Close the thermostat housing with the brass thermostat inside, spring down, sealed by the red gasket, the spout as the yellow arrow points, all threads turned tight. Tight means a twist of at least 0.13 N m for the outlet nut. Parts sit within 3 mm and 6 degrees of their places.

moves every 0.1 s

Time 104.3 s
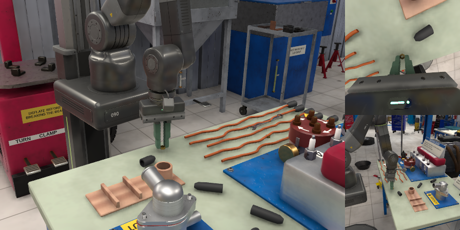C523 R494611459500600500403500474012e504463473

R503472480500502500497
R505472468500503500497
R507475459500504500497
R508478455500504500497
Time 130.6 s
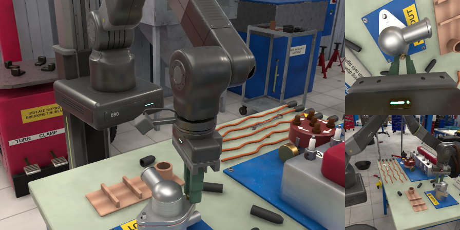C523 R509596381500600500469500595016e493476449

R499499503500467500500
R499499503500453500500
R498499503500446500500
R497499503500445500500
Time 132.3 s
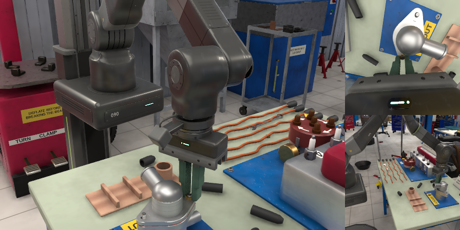C523 R508596382500600500418500557011e492476449

R502499499500555501500
R501499498500555501500
R501499498500555500500
R500499498499555500500
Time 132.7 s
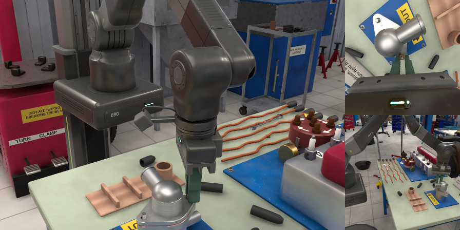C523 R509596381500600500488500599011e493477449

R500499498499551500510
R500499499499532500505
hold
R500499500
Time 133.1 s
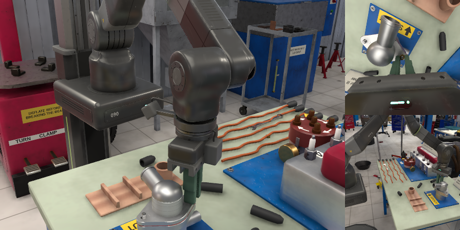C523 R509596380500600500546500589011e492477448

hold
hold
R499499501500496500500
R500499502500477500500
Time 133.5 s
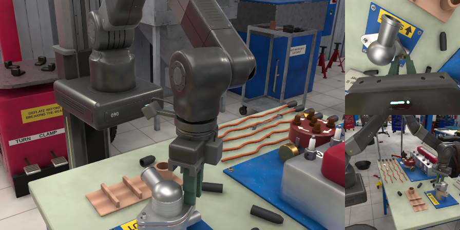C523 R509596380500600500543500590016e492477448

R500499503500456500500
R500499504500447500500
R500499505500445500500
R499499504500445500500
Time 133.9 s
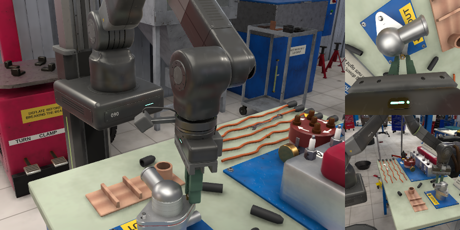C523 R509596381500600500471500596016e493476449

R498499504500445500500
R498499503500445500500
R497499503500445500500
R497500502500445500500
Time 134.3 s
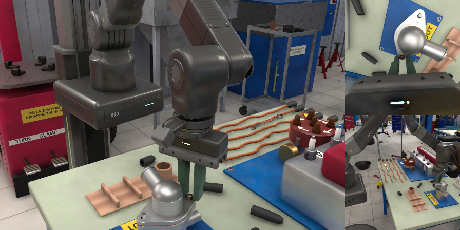C523 R508596382500600500410500543016e492475449

R497500501500449500484
R498499501500468500500
R499499501500489500500
hold
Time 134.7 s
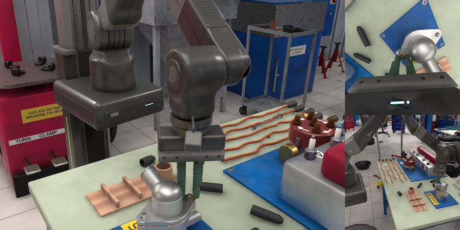C523 R507596382500600500400500495012e492475449

hold
hold
R500499501500504500500
R501499501500523500500
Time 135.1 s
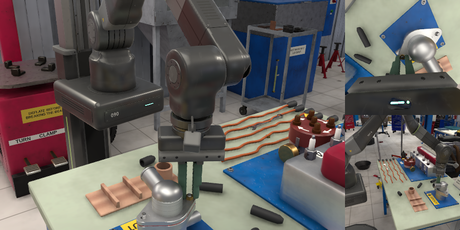C523 R507596382500600500400500502012e492475449

R502499501500544500500
R502499500500553500500
R502499500500552500500
R502499500500540500500
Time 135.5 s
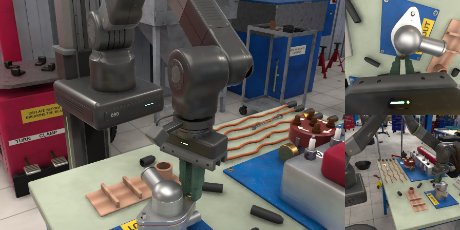C523 R508596382500600500428500569012e492476449

R501499500500526500500
R501499500500520500500
R501499500500519500500
R501499500500518500500
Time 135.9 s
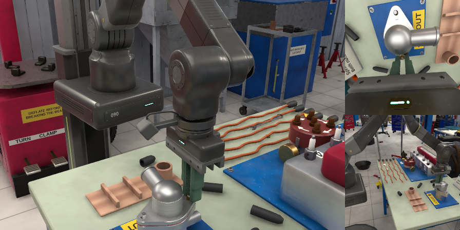C523 R509596382500600500452500588012e492476449

R500499501500497500500
hold
hold
hold
hold
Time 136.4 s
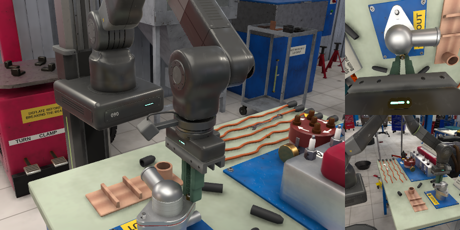C523 R509596382500600500447500585011e492476449

R500499501499508500500
R501499500499515500500
R501499500499511500500
hold
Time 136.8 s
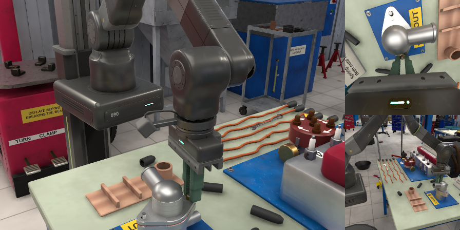C523 R509596382500600500458500591011e493476449

R500499501
hold
R500499501500502500500
R500499501500508500500
R501499500499514500500
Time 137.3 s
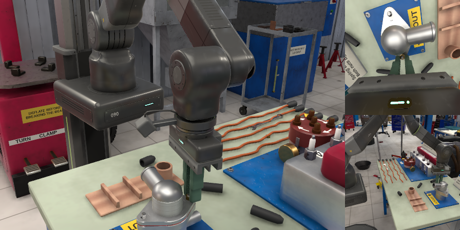C523 R509596382500600500461500592011e493476449

R501499500499516500500
R500499500500515500500
R500499500500510500500
hold
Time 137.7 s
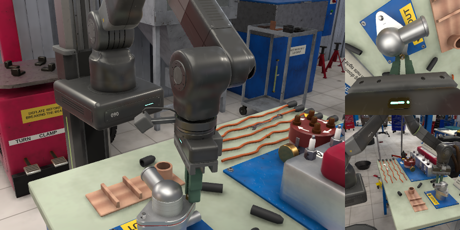C523 R509596381500600500481500598012e493476449

hold
R500499501499501500510
R500499501499501500506
hold
hold
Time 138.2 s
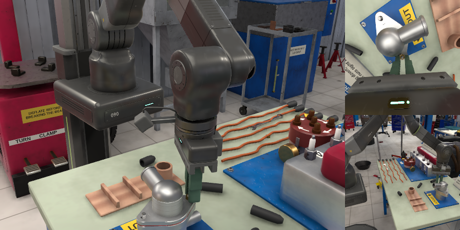C523 R509596381500600500481500598012e493476449

R500499501500501500500
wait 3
R500499501
hold
hold
R500499502
hold
hold
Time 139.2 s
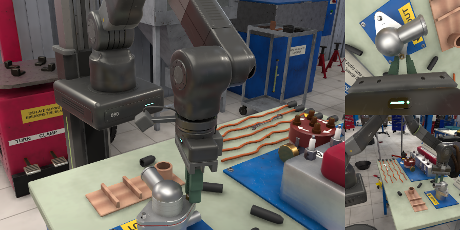C523 R509596381500600500482500598018e493476449

hold
R500491501
R500482501
R500468501
R501459503500499500506
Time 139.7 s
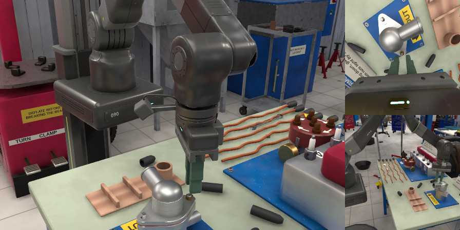C523 R509589381500600500482500598018e491472452

R509465515500497500500
R518477529500493500500
R524488540500489500500
R527494545500487500500
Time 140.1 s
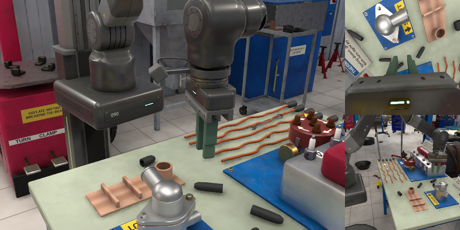C523 R516578392500600500472500596024e492464463

R528499547500486500500
R528501547500486500500
R528502546500486500500
R529502546500486500500
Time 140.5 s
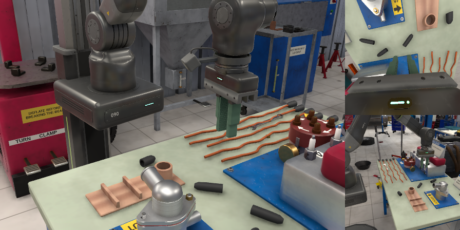C523 R529578412500600499452501588024e497458475

R528503547501486500500
R528503546501487500500
R528503546500487499500
R528502546500486499500
